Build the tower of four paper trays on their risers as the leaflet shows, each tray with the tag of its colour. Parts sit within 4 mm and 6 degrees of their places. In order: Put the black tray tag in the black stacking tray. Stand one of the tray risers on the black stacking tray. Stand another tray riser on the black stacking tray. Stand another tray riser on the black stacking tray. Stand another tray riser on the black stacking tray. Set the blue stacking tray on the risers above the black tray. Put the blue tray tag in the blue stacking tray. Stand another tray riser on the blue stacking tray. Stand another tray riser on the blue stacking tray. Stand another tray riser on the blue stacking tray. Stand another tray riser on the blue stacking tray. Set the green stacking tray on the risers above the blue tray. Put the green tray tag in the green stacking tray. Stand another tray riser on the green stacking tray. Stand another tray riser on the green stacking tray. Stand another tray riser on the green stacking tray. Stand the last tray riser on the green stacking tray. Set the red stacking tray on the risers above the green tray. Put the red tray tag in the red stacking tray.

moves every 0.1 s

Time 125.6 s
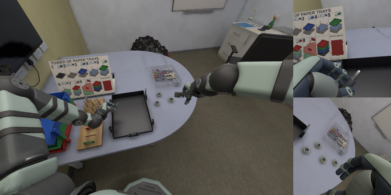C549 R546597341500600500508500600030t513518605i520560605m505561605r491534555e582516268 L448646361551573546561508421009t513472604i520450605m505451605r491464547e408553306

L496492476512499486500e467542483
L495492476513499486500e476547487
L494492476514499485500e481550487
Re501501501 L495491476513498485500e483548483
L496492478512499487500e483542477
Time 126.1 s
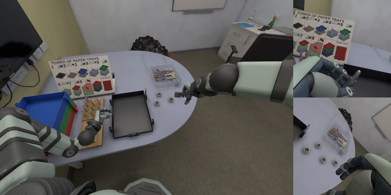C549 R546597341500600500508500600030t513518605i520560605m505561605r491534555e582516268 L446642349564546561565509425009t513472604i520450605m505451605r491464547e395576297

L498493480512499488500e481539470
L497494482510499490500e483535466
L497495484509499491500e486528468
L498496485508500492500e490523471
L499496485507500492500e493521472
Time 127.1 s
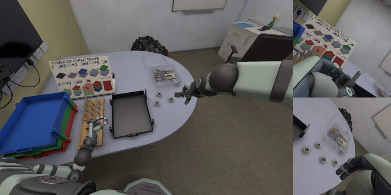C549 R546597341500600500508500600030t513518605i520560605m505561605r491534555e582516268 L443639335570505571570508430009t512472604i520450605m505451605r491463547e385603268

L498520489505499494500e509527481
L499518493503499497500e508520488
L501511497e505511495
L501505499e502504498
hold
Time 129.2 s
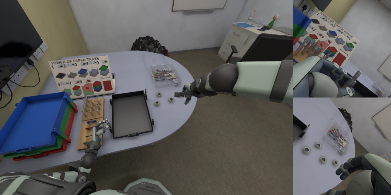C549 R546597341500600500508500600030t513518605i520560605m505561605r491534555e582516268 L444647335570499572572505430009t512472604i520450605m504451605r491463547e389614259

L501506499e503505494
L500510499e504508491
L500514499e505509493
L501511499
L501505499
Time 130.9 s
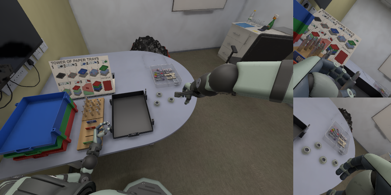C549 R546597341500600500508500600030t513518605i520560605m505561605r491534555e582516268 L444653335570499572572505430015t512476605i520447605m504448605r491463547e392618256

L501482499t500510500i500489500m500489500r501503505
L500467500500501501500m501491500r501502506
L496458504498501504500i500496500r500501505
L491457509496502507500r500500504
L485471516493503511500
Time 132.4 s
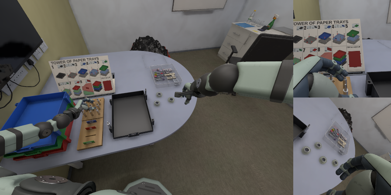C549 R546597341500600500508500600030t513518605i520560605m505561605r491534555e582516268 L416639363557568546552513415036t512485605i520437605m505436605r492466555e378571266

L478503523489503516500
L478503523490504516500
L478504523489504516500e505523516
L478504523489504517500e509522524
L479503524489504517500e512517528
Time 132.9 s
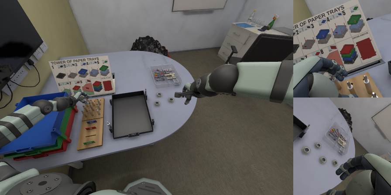C549 R546597341500600500508500600030t513518605i520560605m505561605r491534555e583516268 L405642374539587529543510410036t512485605i520437605m505436605r492466555e381580272

L479504524489503516500e516515533
L479503524490503516500e520513538
L480504523490504516500e523508539
L480503523490504516500e527505539
L482503520491503514500
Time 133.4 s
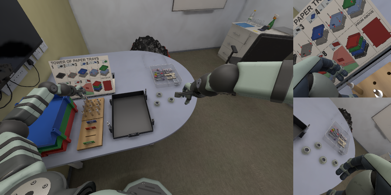C549 R546597341500600500508500600030t513518605i520560605m505561605r491534555e583516268 L392645387513599509534504406036t512485605i520437605m505436605r492466555e391585291

L486503516493502512500
L490502511495501509500
L493501506497501506500
hold
L499499499500500501500
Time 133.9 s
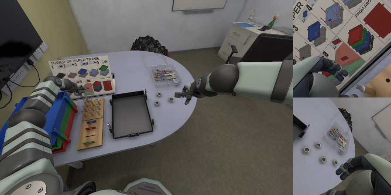C549 R546597340500600500508500600030t513518605i520560605m505561605r491534555e582516268 L386646392500600500530500405036t512485605i520437605m505436605r492466555e400584301

hold
hold
L504507498500500500500t500497500i500501500m500501500
L507516497t500494500i500505500m500505500
L506519497
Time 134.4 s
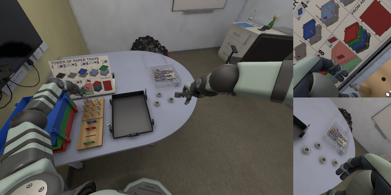C549 R546597340500600500508500600030t513518605i520560605m505561605r491534555e582516268 L387650392500600500531500405033t512483605i520438605m505438605r492466555e400586301

L502517498t500495500i500504500m500505500
L501514498t500496500i500504500m500505500
L500511498t500496500i500504500m500505500
L501506498t500496500i500504500m500505500
L501503498t500496500i500504500m500505500
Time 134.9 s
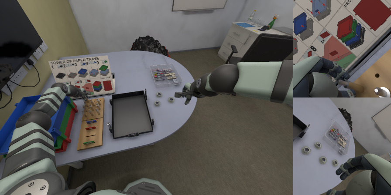C549 R546597340500600500508500600030t513518605i520560605m505561605r491534555e583516268 L388657392500600500531500405018t512477605i520445605m505446605r492466555e402589302

Lt500495500i500504500m500505500
L501500498t500495500i500504500m500505500
Lt500495500i500505500m500504500
L501497498t500496500i500505500
L502483498t501495498i500502499m500502499
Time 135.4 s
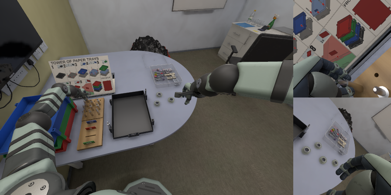C549 R546597340500600500508500600030t513518605i520560605m505561605r491534555e582516268 L388657392500600500530500405008t512472605i520450606m505452606r492466555e402589302

L504467498500501500500t501489496i499503498m499504498r500500498
L510455495t502486495i499505498m499505497
L519451491500502500500i498506497r500500497e490485494
L530456487500503500500i498509497m500505498e491490493
L540466485500504500500i498510497m500504499r500500498
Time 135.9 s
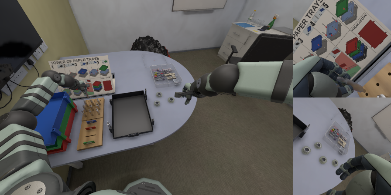C549 R546597340500600500508500600030t513518605i520560605m505561605r491534555e583516268 L398635388500600500527500404004t513468604i520448605m505454604r492466552e396581298

L547479483500504500500m500503499r500500498
L552491481500505500500t501489496r500500498
L553499480499505500500
L553503480499505499500r500500498e507507506
L553504480500505499500
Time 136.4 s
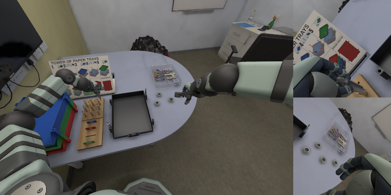C549 R546597341500600500508500600030t513518605i520560605m505561605r491534555e582516268 L422632380500600500519500402004t512468604i520449606m505455604r492466550e395581297

L554505480500505500500e511502511
L554505480500505500500t502488496i498511496r500499498e513496514
L554504480500505500500e517492517
L553504480500505500500e519488519
L553504480500505500500e522485521
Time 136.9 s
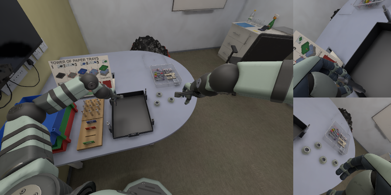C549 R546597341500600500508500600030t513518605i520560605m505561605r491534555e582516268 L452635369500600500509501400003t511468604i520449606m505456604r492465547e402579304

L553504480499505499500e526483522
L554504480499505499500e532482523
L554505480500505500500e538483522
L553505480500505500500t504489496i498512496m501501500r500499500e542479521
L553504480500505500500e546476518
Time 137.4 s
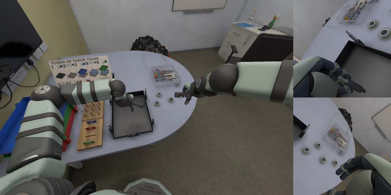C549 R546597340500600500508500600030t513518605i520560605m505561605r491534555e582516268 L480639359500600500500500400003t511468604i521449606m505455604r492464547e419569315

L553504480500505500500e550477515
L553504479500505500500e554477511
L551504480500505500500e554482507
L544504483500504500500
L537503486499504499500e537496501
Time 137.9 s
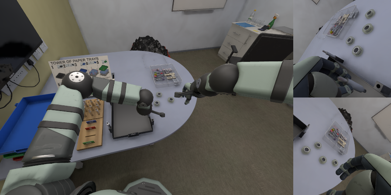C549 R546597340500600500508500600030t513518605i520560605m505561605r491534555e582516268 L503641351500600500492500400003t512468604i521449606m506455604r492464547e446559321

L526503489e527495499
L516501493500502500500e519497499
L507500496e510498499
Le503500500
hold
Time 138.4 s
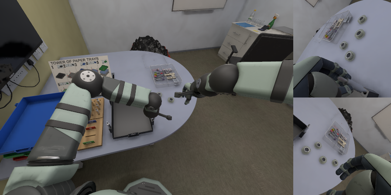C549 R546597340500600500508500600030t513518605i520560605m505561605r491534555e582516268 L512642348500600500489500401003t512468604i521449606m506455604r492464547e455557321

hold
Lt504489496i497513495m499500500
hold
L499499499
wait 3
L495500500503500498500
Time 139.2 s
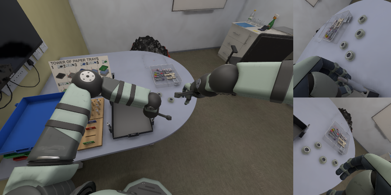C549 R546597340500600500508500600030t513518605i520560605m505561605r491534555e582516268 L511642348500600500489500401003t512468604i521449606m505455604r492464547e454558321

L492500500506500496500
L492501499506500496500
L495502499504500497500
L497502499
hold
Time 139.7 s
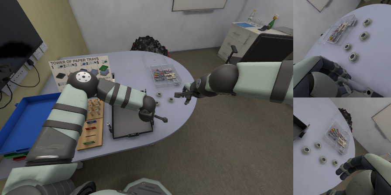C549 R546597340500600500508500600030t513518605i520560605m505561605r491534555e582516268 L509643348505600507489508401003t512468604i521449606m505455604r492464547e451559321

hold
hold
L501502498
L502505498501500500500
L501506498t505489496m501499501
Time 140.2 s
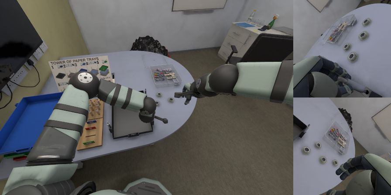C549 R546597340500600500508500600030t513518605i520560605m505561605r491534555e582516268 L509645348505600508489508401003t512468604i521449606m505455604r492464547e451560321

L500507499
L499511499
L499514499
L499510499
L500505499
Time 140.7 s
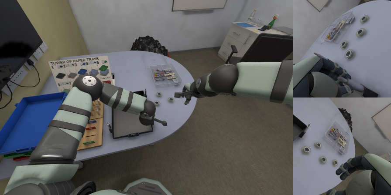C549 R546597340500600500508500600030t513518605i520560605m505561605r491534555e582516268 L509650348505600508489508401003t512468604i521449606m505455605r492464547e452563322

L500501499
hold
hold
Lt502494498i498506498
Lt500499500i500501500
L500498499t500501500i500499500m500499500
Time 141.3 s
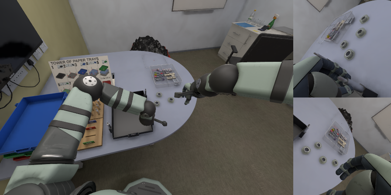C549 R546597340500600500508500600030t513518605i520560605m505561605r491534555e582516268 L509651348505600508489508401005t512469604i521448606m505455605r492464547e452564322

hold
Lt500501500i500499500m500498500
Lt500501500m500498500
Lt500505500i500495500m500494500
L499496499t501509500i499493499m500489500r500501504
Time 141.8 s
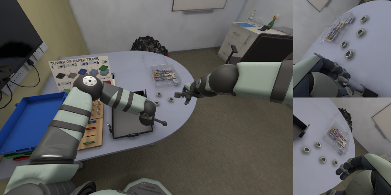C549 R546597340500600500508500600030t513518605i520560605m505561605r491534555e582516268 L509650348505600508489508401012t512472604i521444606m505450605r492464547e452563322

L499482499t501512500i499491499m500487500
L496467500500499500500t500511500i499492499m500488500r500501504
L484464504500498500500t500507500i500496500r500501504e480480496
L470471510499496501500r500501504
L457486516499495501500
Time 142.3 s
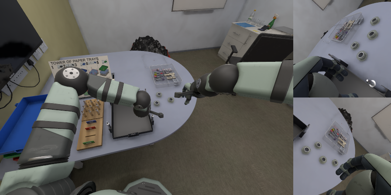C549 R546597341500600500508500600030t513518605i520560605m505561605r491534555e582516268 L500636352504600507493508401035t513484604i520436605m506436605r492466554e444555320

L449499519499494500500
L446505520498494500500r500500501e451507491
L446506520498493501500e455509489
L447506520499493501500e459509487
L447506520499494501500e463509486
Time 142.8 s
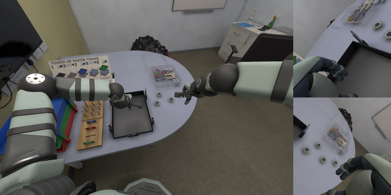C549 R546597340500600500508500600030t513518605i520560605m505561605r491534555e582516268 L473639362503600505505505400036t513485604i520436605m506436605r492466555e421557314

L447506519499494500500
L447506519499493500500
L447505520499493501500
L448505520499494501500
L448505520500494501500
